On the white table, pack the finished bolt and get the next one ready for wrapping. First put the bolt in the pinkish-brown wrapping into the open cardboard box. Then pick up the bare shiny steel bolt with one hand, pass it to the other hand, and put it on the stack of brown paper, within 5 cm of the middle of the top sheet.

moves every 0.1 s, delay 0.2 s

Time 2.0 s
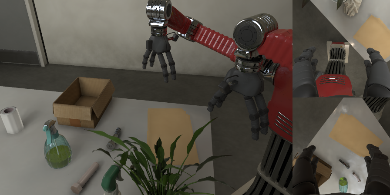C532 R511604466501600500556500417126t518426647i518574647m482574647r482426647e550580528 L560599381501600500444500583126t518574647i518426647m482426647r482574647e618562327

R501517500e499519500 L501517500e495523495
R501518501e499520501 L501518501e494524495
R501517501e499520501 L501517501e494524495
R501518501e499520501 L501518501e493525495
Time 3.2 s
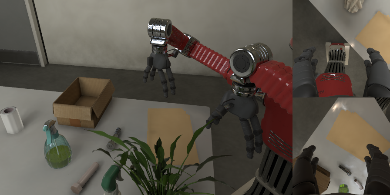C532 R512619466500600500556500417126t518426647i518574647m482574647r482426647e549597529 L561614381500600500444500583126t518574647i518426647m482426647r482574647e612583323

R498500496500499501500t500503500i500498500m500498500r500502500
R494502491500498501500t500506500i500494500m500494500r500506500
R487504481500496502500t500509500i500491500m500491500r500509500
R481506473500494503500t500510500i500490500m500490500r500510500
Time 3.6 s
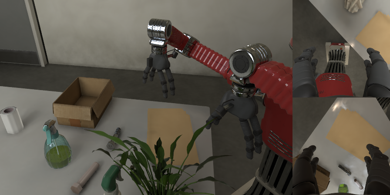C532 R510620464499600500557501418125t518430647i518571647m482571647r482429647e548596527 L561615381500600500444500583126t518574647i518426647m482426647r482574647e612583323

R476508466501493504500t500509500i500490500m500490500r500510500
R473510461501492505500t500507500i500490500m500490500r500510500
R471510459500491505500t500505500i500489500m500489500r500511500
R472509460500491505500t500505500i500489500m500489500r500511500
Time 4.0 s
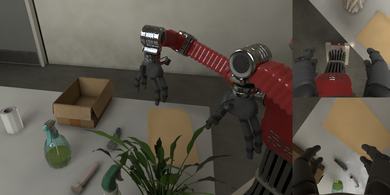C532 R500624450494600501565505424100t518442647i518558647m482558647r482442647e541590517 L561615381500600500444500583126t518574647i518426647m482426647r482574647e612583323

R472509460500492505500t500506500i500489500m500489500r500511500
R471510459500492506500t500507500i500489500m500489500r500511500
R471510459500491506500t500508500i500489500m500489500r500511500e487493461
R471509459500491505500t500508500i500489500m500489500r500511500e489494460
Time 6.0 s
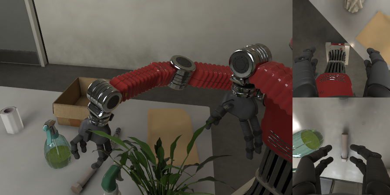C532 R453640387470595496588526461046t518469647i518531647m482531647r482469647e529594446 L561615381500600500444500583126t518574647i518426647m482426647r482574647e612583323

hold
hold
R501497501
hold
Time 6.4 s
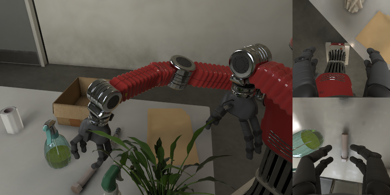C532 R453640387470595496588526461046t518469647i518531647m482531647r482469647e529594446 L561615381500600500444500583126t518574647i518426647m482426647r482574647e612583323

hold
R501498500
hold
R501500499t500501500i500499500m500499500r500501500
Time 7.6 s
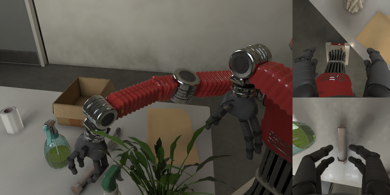C532 R450652379471596496589525462040t518472647i518528647m482528647r482472647e532603432 L561615381500600500444500583126t518574647i518426647m482426647r482574647e612583323

R499504500t500508500i500493500m500493500r500507500
Rt500511500i500490500m500490500r500510500
R500499501i500494500m500494500r500511500
R501500500t500505500i500494500m500494500r500506500
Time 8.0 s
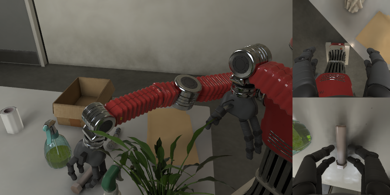C532 R449655379471596496589526462026t518480647i518521647m482521647r482478647e533605429 L561615381500600500444500583126t518574647i518426647m482426647r482574647e612583323

R501500500i500496499m500496499r500503499
Rt500508497i500487495m500488495r500511495
Rt500515494i500478491m500480491r500520491
Rt500517492i500475488m500477489r500523489
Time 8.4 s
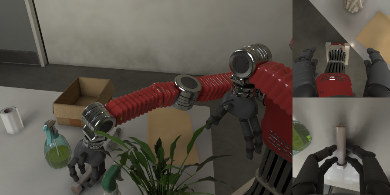C532 R449655379471595496589526462019t518483647i518518647m482517646r482483646e533605429 L561615381500600500444500583126t518574647i518426647m482426647r482574647e612583323

Ri500476489
Rm500478490
R501497501
R502491501
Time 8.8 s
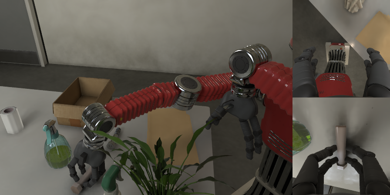C532 R449655379471595496589526462017t518484646i518517646m482516646r482485646e533605429 L561615381500600500444500583126t518574647i518426647m482426647r482574647e612583323

R503481503
R505468508 L501498501
R506462518500500501500
R505464532501499501500
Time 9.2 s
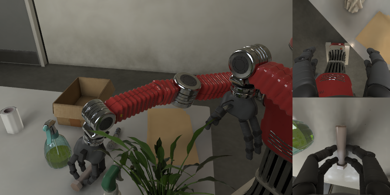C532 R450649380471595496589526462017t518484646i518517646m482516646r482485646e532601433 L561615381500600500444500583126t518574647i518426647m482426647r482574647e612583323

R504469541501499501500
R503471546501499501500e494477552 Le500500500
R503472548502498501500
R504472549
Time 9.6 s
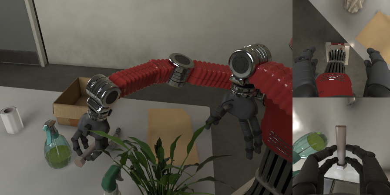C532 R451636396468595497589528463017t518484646i518517646m482516646r482485646e528590455 L561615381500600500444500583126t518574647i518426647m482426647r482574647e612583323

R502474548502499500500
R500475550502499501500
R497478550502498501500
R493482550502498501500
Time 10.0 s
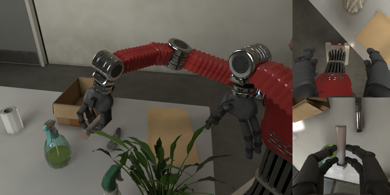C532 R452626417467594499589531466017t518484646i518517646m482516646r482485646e529585474 L561615381500600500444500583126t518574647i518426647m482426647r482574647e612583323

R488486549502499501500
R483490550502499501500r500521491
R481493549502499501500
R479496548502499501500
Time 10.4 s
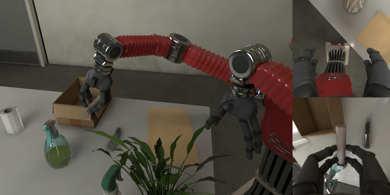C532 R447620439466594500589533469017t518484646i518517646m482516646r482485646e530585486 L561615381500600500444500583126t518574647i518426647m482426647r482574647e612583323

R478496550502499502500
R478497549502498502500e500501505
R479496546502498502500
R481495541502499502500
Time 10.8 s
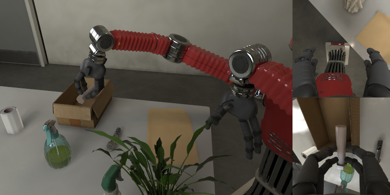C532 R437620460464593502589535472017t518484646i518517646m482516646r482485646e531587490 L561615381500600500444500583126t518574647i518426647m482426647r482574647e612583323

R485497534
R490497523501500501500
R495496513
hold
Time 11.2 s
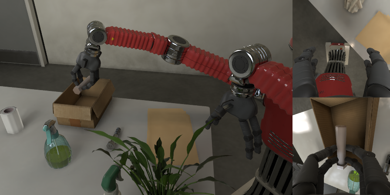C532 R430620475463593503589536473017t518484646i518517646m482516646r482485646e530588487 L561615381500600500444500583126t518574647i518426647m482426647r482574647e612583323

hold
hold
hold
R500502501
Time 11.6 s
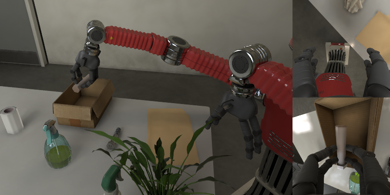C532 R430620476463593504589537474017t518484646i518517646m482516646r482485646e529588487 L561615381500600500444500583126t518574647i518426647m482426647r482574647e612583323

R498508501
R496518501
R495526501
R493535501
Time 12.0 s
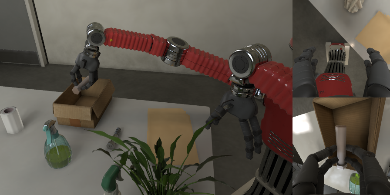C532 R428624476463593504589537473017t518484646i518517646m482516646r482485646e529590488 L561615381500600500444500583126t518574647i518426647m482426647r482574647e612583323

R492540501
R493538501
R494531501
R496523500
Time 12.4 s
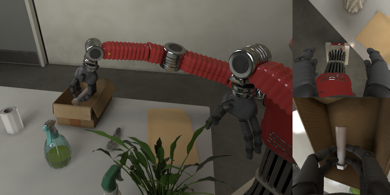C532 R425641476463593504589537473017t518484646i518517646m482516646r482485646e527598489 L561615381500600500444500583126t518574647i518426647m482426647r482574647e612583323

R497516500
R498511501t500517492i500476489m500479491r500520491
R498509501t500513494i500481492m500484494r500515494
R500505500t500504498i500493498m500494498r500505498
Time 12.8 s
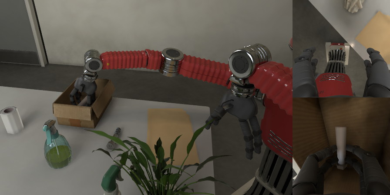C532 R423651476463593504589537473017t518484646i518517646m482516646r482485646e526603488 L561615381500600500444500583126t518574647i518426647m482426647r482574647e612583323

R501501500t500499500i500501500m500500499r500499500
Rm500501500
Rt500499500
Rt500498500i500501500m500502500r500498500
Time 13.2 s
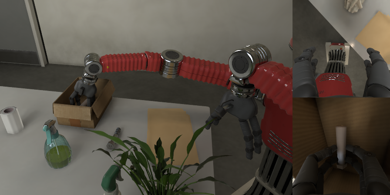C532 R423652476462593504589537473019t518483646i518518646m482516645r482484646e526603488 L561615381500600500444500583126t518574647i518426647m482426647r482574647e612583323

Rt500494500i500505500m500506500r500494500
Rt500491500i500509500m500509500r500490500
Rm500508501r500491501
hold
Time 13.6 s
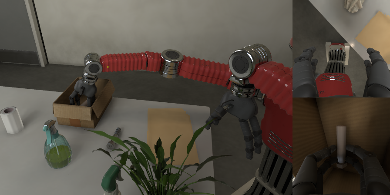C532 R423652476463593504589537473029t518477646i518522646m482522646r482479646e526604488 L561615381500600500444500583126t518574647i518426647m482426647r482574647e612583323

hold
R502493500
R503486500m500501500
R506474500
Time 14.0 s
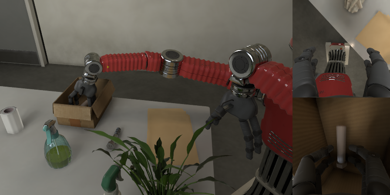C532 R423652476463593504589537474038t518473646i518527646m482526647r482473647e526603488 L561615381500600500444500583126t518574647i518426647m482426647r482574647e612583323

R508464500
R510455500
R511450499
R512452498
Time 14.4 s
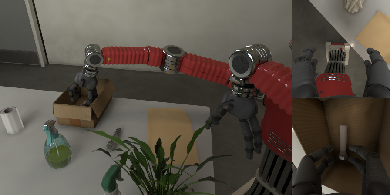C532 R426638476462593504589537473038t518473646i518527646m482527647r482473647e527597490 L561615381500600500444500583126t518574647i518426647m482426647r482574647e612583323

R514456495500499499500t500497500i500502500m500502500r500497500
R520468488500499497500
R525480481499499495500m500502500e506486506
R531490474499499493500
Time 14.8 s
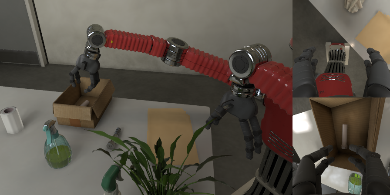C532 R432620473464593503590536474042t518471646i518529646m482528647r482471647e530589489 L561615381500600500444500583126t518574647i518426647m482426647r482574647e612583323

R536496468499498492500
R537501465498498491500
R537504465498498490500
R535509465498498490500
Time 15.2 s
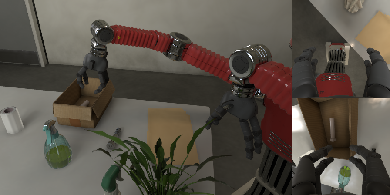C532 R446619460474597501594525476043t518470646i518529646m482529647r482470647e532586494 L561615381500600500444500583126t518574647i518426647m482426647r482574647e612583323

R532514464498498491500
R529522464498497490500
R525526466498497490500e495507491
R520527471498498492500e496505492
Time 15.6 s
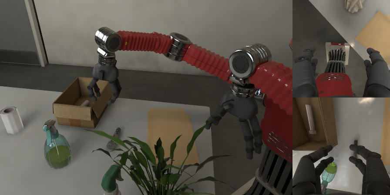C532 R460625444488599498597512479043t518470646i518529646m482529647r482470647e531588493 L561615381500600500444500583126t518574647i518426647m482426647r482574647e612583323

R515524477498499493500e497506493
R511517484498499495500e495509494
R507511489499499497500e497507496
R504505496
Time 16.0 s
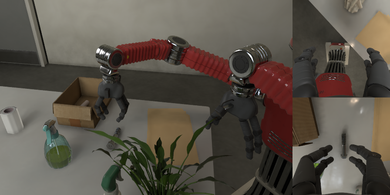C532 R467636433498600496598501481043t518470646i518529646m482529647r482470647e529590490 L561615381500600500444500583126t518574647i518426647m482426647r482574647e612583323

hold
hold
hold
R500498500
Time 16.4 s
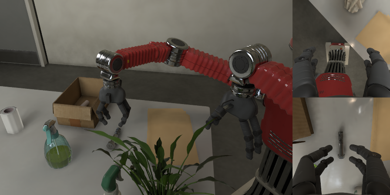C532 R468638432499600495598500481043t518470646i518529646m482529647r482470647e529591489 L561615381500600500444500583126t518574647i518426647m482426647r482574647e612583323

hold
R501499500t500501500i500498500m500498500r500502500
R500503498t500500501i500499500m500499500r500501500
R500509496t500505499i500492498m500492498r500508498
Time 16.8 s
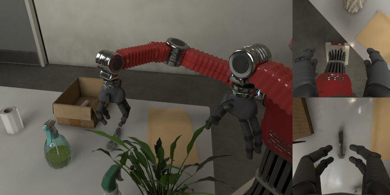C532 R468638432499600495598500481042t518470646i518529646m482529647r482471647e529591489 L561615381500600500444500583126t518574647i518426647m482426647r482574647e612583323

R499519492499501500500t500501500i500499500m500499500r500501500
R498527490t500502500i500498500m500498500r500502500
R499529491i500502501m500502501r500498501
R500525494500500500500
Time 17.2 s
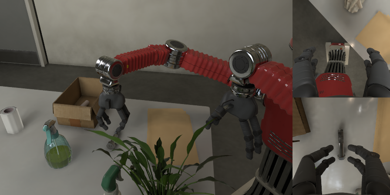C532 R467646429499600495598500480037t518473646i518525646m482525646r482474646e528594488 L561615381500600500444500583126t518574647i518426647m482426647r482574647e612583323

R500519497
R500513499t500501500i500499500m500498500r500502500
R500506500t500505500i500495500m500495500r500505500
R501502500t500508500i500492500m500491500r500509500
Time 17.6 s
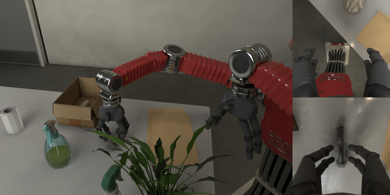C532 R467655427499600495598500480036t518474646i518526646m482526647r482474647e527598487 L561615381500600500444500583126t518574647i518426647m482426647r482574647e612583323

Rt500510500i500489500m500489500r500511500
Rt500510500i500489500m500493500r500511500
Rt500504499i500493498m500493498r500507498
Rt500509496i500487494m500485494r500514494
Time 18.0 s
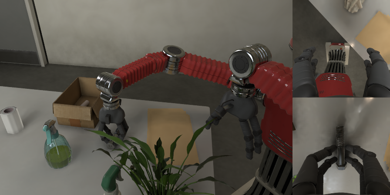C532 R467656427499600495598500480017t518484647i518516647m482517647r482483647e526598487 L561615381500600500444500583126t518574647i518426647m482426647r482574647e612583323

Rt500515493i500478489m500477489r500522489
Rt500515493m500477489r500522489
Ri500479490
hold
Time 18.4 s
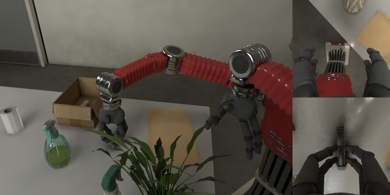C532 R467657427499600495598500480014t518485646i518515646m482515646r482485646e526598487 L561615381500600500444500583126t518574647i518426647m482426647r482574647e612583323

hold
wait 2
R500496501
hold
hold
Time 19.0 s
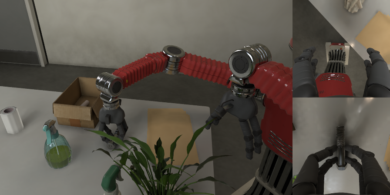C532 R467656427499600495598500480014t518485646i518515646m482515646r482485646e526598487 L561615381500600500444500583126t518574647i518426647m482426647r482574647e612583323

hold
R501491500 L501498502501500501500t500496500i500504500m500504500r500496500
R502483500 L500498503502500502500t500493500i500507500m500507500r500493500e505495497
R505474501499501498500 L499497506505499505500t500491500i500509500m500509500r500491500e509491494
R508469501498502495500 L497497509507499507500t500490500i500510500m500510500r500490500e509496491
